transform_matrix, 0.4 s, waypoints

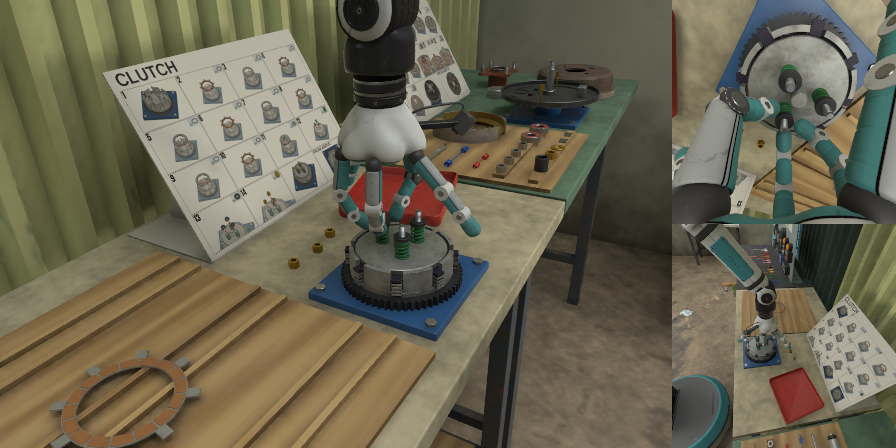R 595 -21 90, 0 0 -100, 37 93 0, 24, tips 0 -21 145, 111 -36 131, 12 16 145, -12 15 145, -109 -36 132. Camera 331 532 398, 46 -76 -45, -87 -49 -6
matrix: -0.931 0.365 0.000 0.595 0.365 0.931 -0.002 -0.021 -0.001 -0.002 -1.000 0.090; gripper: 0.024; thumb: 0.000 -0.021 0.145; index: 0.111 -0.036 0.131; middle: 0.012 0.016 0.145; ring: -0.012 0.015 0.145; little: -0.109 -0.036 0.132

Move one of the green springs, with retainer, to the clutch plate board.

matrix: -0.935 0.354 0.004 0.595 0.354 0.935 -0.002 -0.020 -0.004 -0.001 -1.000 0.080; gripper: 0.031; thumb: 0.000 -0.024 0.147; index: 0.113 -0.037 0.129; middle: 0.014 0.019 0.146; ring: -0.014 0.019 0.147; little: -0.112 -0.036 0.129
